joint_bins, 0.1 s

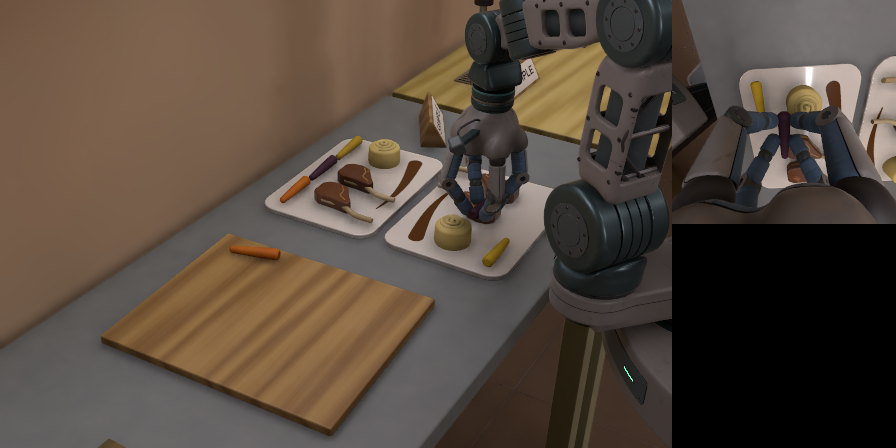R joints -13 78 -13 132 -1 61 18, 330 -184 78, 1 0 -100, 13 -99 0, 26, tips 0 -23 158, 23 0 158, 0 22 157, -20 0 157. Torso joints 551. Base. Camera 575 990 772, -2 -85 -53, -100 3 -1

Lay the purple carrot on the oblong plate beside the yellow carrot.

135 135 128 134 128 124 110 17 128 128 128 128 128 128 128 128 128 128 128 128 128 128 128 128
